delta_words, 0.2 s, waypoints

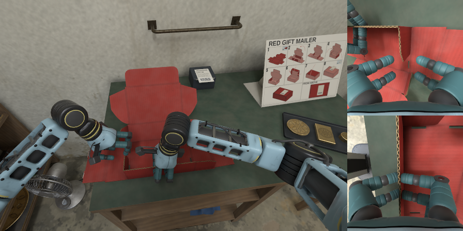R -48 557 253, -26 97 -5, -14 1 99, 0, tips 19 -14 106, 19 -1 103, -19 -1 102, -19 -14 106. L -178 521 297, 37 93 5, -92 37 -12, 37, tips 19 26 110, 19 -27 111, -19 -26 111, -19 26 111. Base. Camera 593, 0 74 67, 100 0 0

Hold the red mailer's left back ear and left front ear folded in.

R right 1 down 7 away 2 tipaway 0t500506496i500495498m500496499r500511493 L left 1 up 19 away 15 tipnear 3 tipleft 19 close 1t500500500i500500499m500500500r500500499 B500500500
